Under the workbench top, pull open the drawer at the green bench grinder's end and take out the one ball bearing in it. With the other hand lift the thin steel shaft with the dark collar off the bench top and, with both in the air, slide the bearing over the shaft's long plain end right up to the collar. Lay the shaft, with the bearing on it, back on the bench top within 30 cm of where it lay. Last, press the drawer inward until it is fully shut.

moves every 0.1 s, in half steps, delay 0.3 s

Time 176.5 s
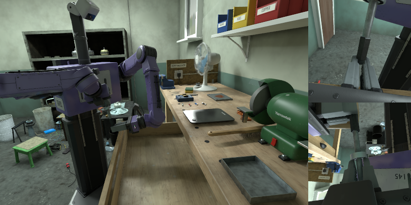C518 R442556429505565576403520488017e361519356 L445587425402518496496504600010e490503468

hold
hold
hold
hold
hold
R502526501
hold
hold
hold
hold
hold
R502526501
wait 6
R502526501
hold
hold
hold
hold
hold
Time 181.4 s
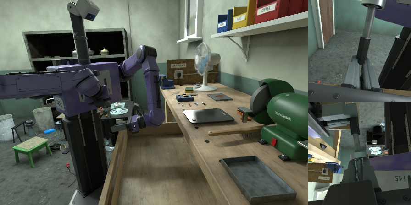C518 R442558429505565576403521488017e362519356 L445587426402519496496504600010e490503468

hold
hold
R503526503
hold
hold
hold
hold
hold
hold
hold
R502526501
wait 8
R502526501
hold
hold
hold
hold
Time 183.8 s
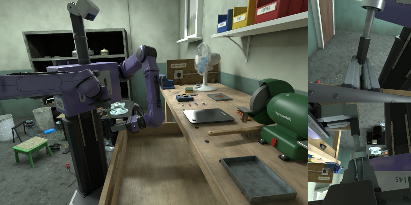C518 R442558429505565576403521488017e362520356 L445587425402519496496504600010e490503468

hold
hold
hold
R504524501
hold
hold
R502526501
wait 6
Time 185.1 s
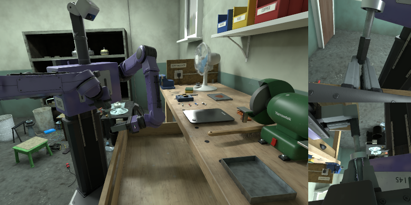C518 R442559429505565576403520488017e362520356 L445587425402518496496504600010e490503468

hold
hold
R502526501
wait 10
R504526501
hold
hold
hold
hold
hold
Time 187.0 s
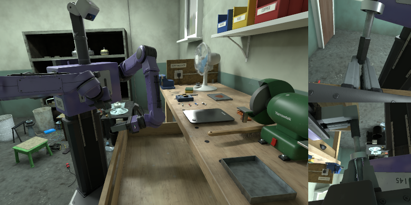C518 R443559429504565576403520488017e362520356 L445587425402518496496504600010e490503468

hold
hold
hold
hold
R502526501
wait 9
R502526500
hold
hold
hold
hold
hold
hold
hold
hold
R502526501
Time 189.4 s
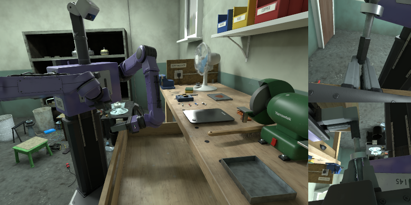C518 R443560429505565576403520488017e362520356 L445587425402518496496504600010e490503468

hold
hold
hold
hold
hold
hold
hold
R504526501
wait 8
R502526501
hold
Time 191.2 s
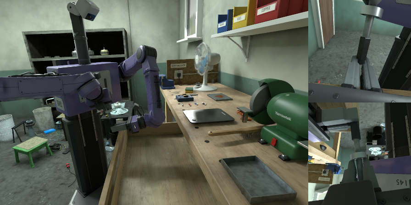C518 R443560428505565576403520488017e363520356 L445587426402518496496504600010e490503468

hold
hold
hold
hold
hold
hold
hold
R502526501
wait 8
R502526501
hold
hold
hold
hold
hold
hold
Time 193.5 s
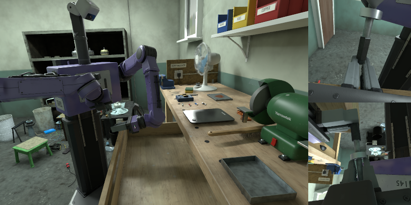C518 R443561428505565576403520488017e363520356 L445587426402518496496504600010e490503468

hold
hold
R502526501
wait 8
R503526503
hold
hold
hold
hold
hold
hold
R504526501
hold
hold
hold
hold
hold
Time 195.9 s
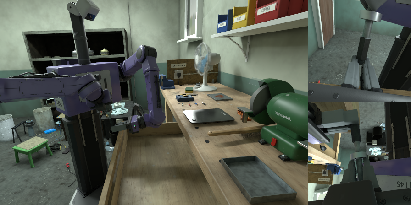C518 R443562429504565576403520488017e363521356 L445587426402518496496504600010e490503468

hold
hold
hold
R502526501
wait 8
R502526501
hold
hold
hold
hold
hold
hold
R504526501
hold
hold
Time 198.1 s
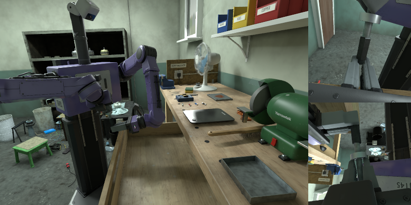C518 R443563429505565576403520488017e363521356 L445587425402518496496504600010e490503468

hold
hold
hold
hold
hold
R502526501
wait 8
R502526501
hold
hold
hold
hold
hold
hold
hold
R504526501
hold
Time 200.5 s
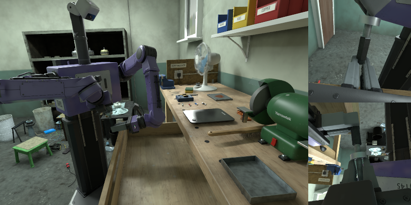C518 R443563428505565576403520488017e363521356 L445587425402518496496504600010e490503468

hold
hold
hold
hold
hold
hold
R502526501
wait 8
R502526501
hold
hold
hold
hold
hold
hold
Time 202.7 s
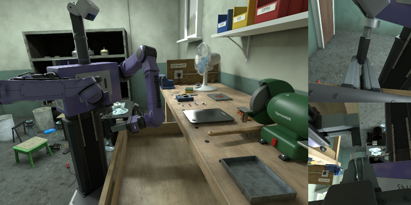C518 R443564428505565576403520488017e363521355 L445587426402518496496504600010e490503468

hold
hold
hold
R502526501
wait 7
R505524503
hold
hold
R502526501
hold
hold
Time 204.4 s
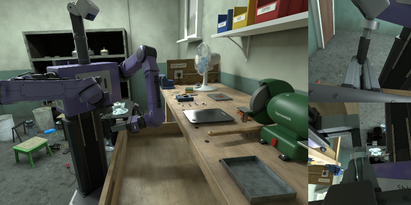C518 R444564428504565576403520488017e364521355 L445587426402518496496504600010e490503468

hold
hold
hold
hold
hold
R502526501
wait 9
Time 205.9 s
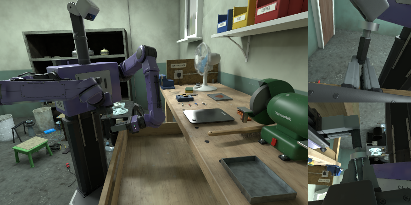C518 R444565428505565576403520488017e364521355 L445587426402518496496504600010e490503468

R502526501
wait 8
R505526503
hold
hold
hold
hold
hold
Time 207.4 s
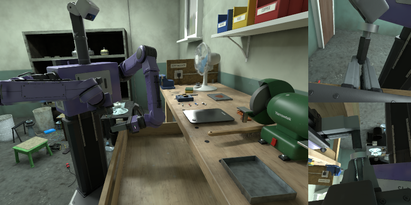C518 R444565428504565576403520488017e364522355 L445587426402518496496504600010e490503468

L491480498
hold
R502526501
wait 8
R502526501
hold
hold
hold
hold
hold
R504526501
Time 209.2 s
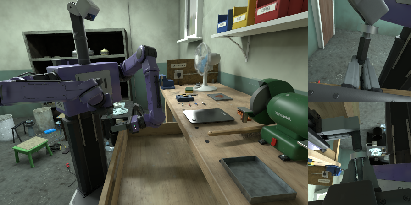C518 R444566428504565576403520488017e364522355 L445587425402518496496504600010e490503468

hold
hold
hold
hold
hold
hold
hold
R502526501
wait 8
R504526501
hold
hold
hold
hold
hold
hold
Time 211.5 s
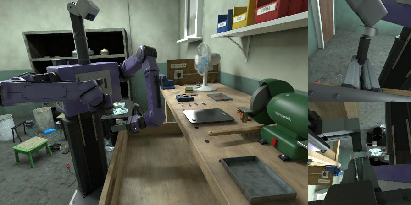C518 R444567428504565576403520488017e364522355 L445587425402518496496504600010e490503468

R502526501
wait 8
R504526501
hold
hold
hold
hold
hold
hold
R502526501
Re506512499
hold
hold
hold
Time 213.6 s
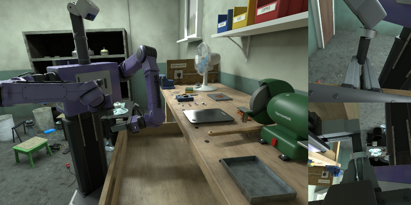C518 R444567428504565576403520488017e365522355 L445587425402518496496504600010e490503468

hold
hold
hold
R504526501
hold
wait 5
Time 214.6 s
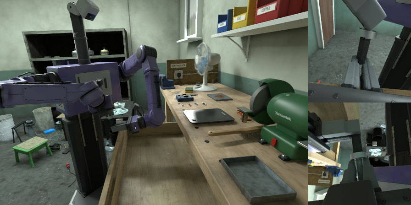C518 R444568428504565576403520488017e365523355 L445587425402518496496504600010e490503468

hold
R502526501
hold
hold
hold
hold
hold
hold
R504526501
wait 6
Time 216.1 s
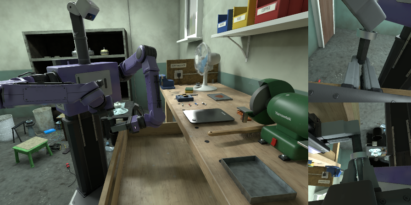C518 R444568428504565576403520488017e365523355 L445587425402519496496504600010e490503468

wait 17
R502522500 L491482498
R502518500 L491484498498500507500
R501512498498502499500 L493488498
R501508498 L494490500499500504500e495498497
R501504498500500498500 L496494499499500502500
R500502498 L498498499500500500500
R500500500500500498500
hold
L499498502
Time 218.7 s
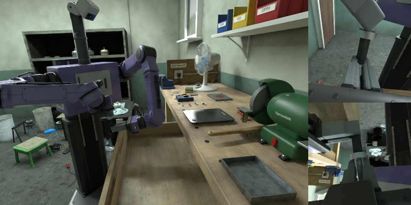C518 R444568428504565576403520488017e364523355 L445587425402518495496504600010e489503468

hold
hold
R501500496500500500513
R501500489
R502498483
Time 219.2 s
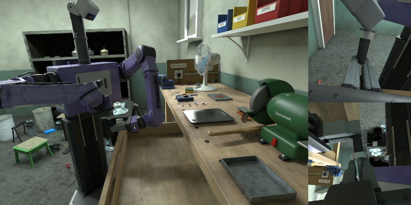C518 R444568428505565576403520488017e364523355 L445587425402519495496504600010e489503468

R503498479
R501496473
R503494470 L502498501498502500500
R502492467 L514492505496508499500
R503494464 L528486512489516497500
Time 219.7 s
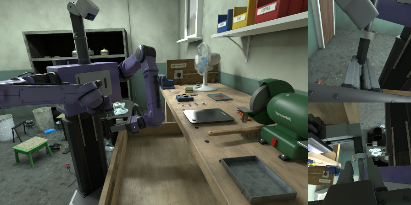C518 R445568424505565576403520488030e363523355 L445587425402519495496504600010e489503468

R502494460 L546478517484524496500
R500496459 L557472523480530493500
R495504462501502498500 L564470525478534493500
R490514468501504496500 L567470526475536492500e507492511
R481524476503506495500 L568470526476536494500e506494509
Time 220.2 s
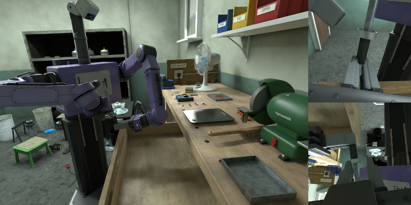C518 R445566417505565576403520489030e361523355 L449585427402520502504510599010e490503469

R477528483503506495500 L568468526475536492500
R474530488503506495500 L569470528476536494500
R477532489503506495500e458524506 L569472528476538494500
R477532491503506495500 L569474528476538494500
R475532492505506495500 L569474528476538494500
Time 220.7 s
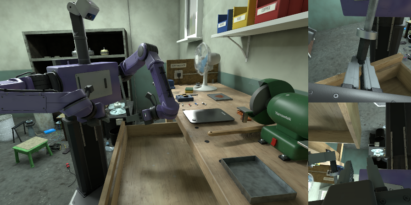C518 R442570410509563577403524492030e355525356 L466577433408530526534529589010e492501471

R475530490502506493500 L569476528474536496500
R475532490502506493500 L568478530475536498500
R478532487503506495500 L568480532475536498500
R480532486503506495500 L568482532475536498500
R483532482500508494500 L568482532475536500500
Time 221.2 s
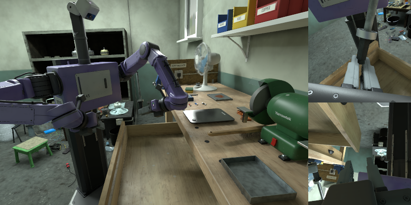C518 R437577408515561578404528497030e346530358 L480572438418539543557542571010e494499474

R484532477499510494500 L566484533476536502500
R491530471499510494500 L564486533476538502500e503490514
R496528468497510495500 L564488533476538502500e504488516
R503524464494512493500 L564488533476536502500
R507520463492512494500 L564490533476536502500
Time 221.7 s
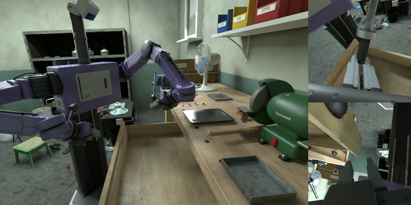C518 R432585404524559577406533504030e338532361 L497568446434550555574554539010e496498478

R511516462491512496500 L564492533474536503500
R515512463491512496500 L562494532474536503500
R519508462491512496500 L561494530474536503500
R521508462491512496500 L561496528473534501500
R521508462491510496500 L561496528473534499500
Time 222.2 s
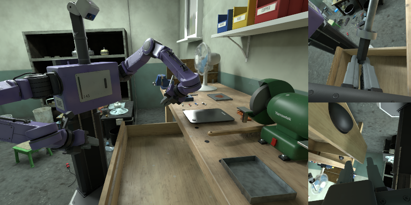C518 R433590396533561572408537510030e335533362 L511566453449561560579561505010e499495483

R521512460489510497500 L560498526473534499500
R519514462490510494500 L558498525473534499500
R520518464492510494500 L557500523471532499500e529508565
R516522465494510493500 L555502521470532497500
R514524467494510491500 L555502521470530497500
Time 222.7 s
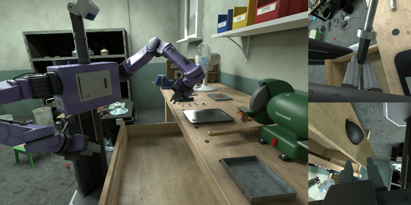C518 R438592387540565564410541515030e336533362 L525566459465574557575559470010e505494494

R513528470496510491500 L554504519470530497500
R512530472495508489500 L554504517468530498500
R508532475498506490500 L551506516468530496500
R507534478499506488500 L551504516468530496500
R505534480499506490500 L551504516468530496500
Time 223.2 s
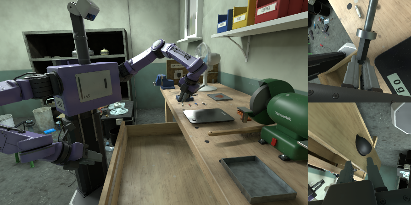C518 R442597379549565558414547520030e337534362 L538566464478587545564547439010e511496509

R504536483501504487500 L551504516468530496500
R502536485501504487500 L551504516468528496500
R502538485501504487500 L551504516468528496500
R502534485499504490500 L551502514468530498500e508542556
R502532485499504490500 L549506514470530497500e505542552
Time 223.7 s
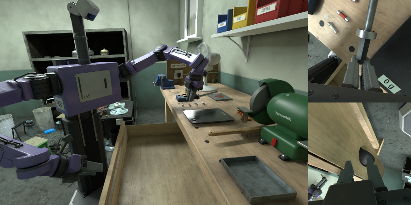C518 R443605375556561556419554523030e338535361 L549568467488596525547527416010e514502525

R501528489500502492500 L545524513472526497500
R501526489500502492500 L538546511476522496500
R500520492500502494500 L522564507485514498500
R500518492500502494500 L509568502
R500514494501502496500 L500556498498500499500
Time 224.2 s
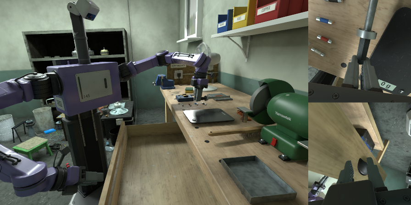C518 R444612372563556555424561525030e340538360 L560571471493600503527505404010e516510537

R500512494501502496500 L498540499
L498520500
hold
hold
hold
